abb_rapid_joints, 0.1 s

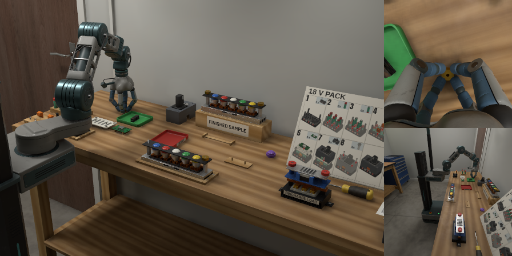R joints 18 -37 39 87 0 54 -10, 638 91 19, 0 0 -100, 87 49 0, 20, tips 0 -19 157, 19 0 157, 0 20 157, -20 0 157. Torso joints 587. Base. Camera -1007 -1400 875, 76 51 -40, 56 -83 0
MoveAbsJ [18.3,-37.1,38.8,87.4,-0.2,53.9,-10.2], vmax, fine, tool0;
g_MoveTo 19.5;
Set_thumb [0.0,-19.0,156.9];
Set_index [18.6,0.0,157.2];
Set_middle [0.0,19.5,157.0];
Set_ring [-19.9,0.0,156.9];
Set_torso [587.5];
Set_base [0.0,0.0,0.0];

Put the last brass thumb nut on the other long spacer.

g_MoveTo 4.5;
Set_thumb [0.0,-8.1,151.7];
Set_index [0.6,0.0,148.0];
Set_middle [0.0,2.6,147.8];
Set_ring [-3.0,0.0,147.8];
